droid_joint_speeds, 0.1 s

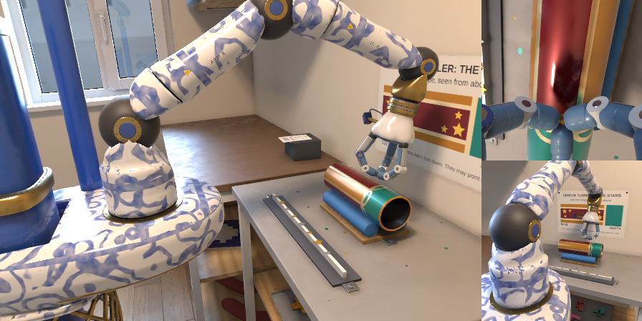R joints 3 51 -6 67 7 79 14, 578 -48 127, -27 8 -96, 87 -41 -27, 6, tips 0 -11 133, 9 6 133, -9 6 132. Torso joints 502. Base. Camera 104 -671 429, 23 92 -32, 96 -26 -6

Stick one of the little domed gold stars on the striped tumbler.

[0.00, 0.02, 0.00, -0.01, 0.00, 0.00, 0.00, 1.00, 0.000, 0.000, 0.000, 0.000, 0.000, 0.000, 0.000, 0.000, 0.000, -0.001, 0.000, 0.000, 0.00]
